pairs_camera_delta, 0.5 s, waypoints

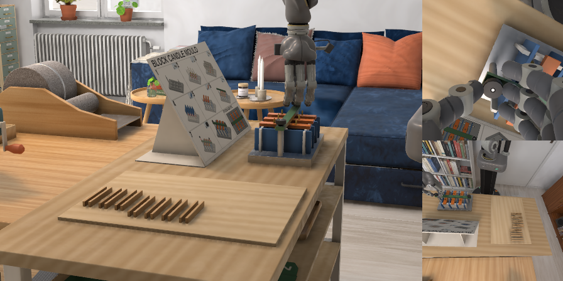R 239 -122 1856, 0 97 26, 8 26 -96, 23, tips 0 -24 176, 30 20 178, 0 22 178, -30 20 178. Camera 1264, -1 -97 -26

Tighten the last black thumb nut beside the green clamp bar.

position x=+0 y=+0 z=+0 rotation rx=+0.2 ry=+25.7 rz=+6.8 grip=-18 thumb thumb_x=+0 thumb_y=+20 thumb_z=-8 index index_x=+0 index_y=-10 index_z=-3 middle middle_x=+0 middle_y=-14 middle_z=-5 ring ring_x=+0 ring_y=-10 ring_z=-3
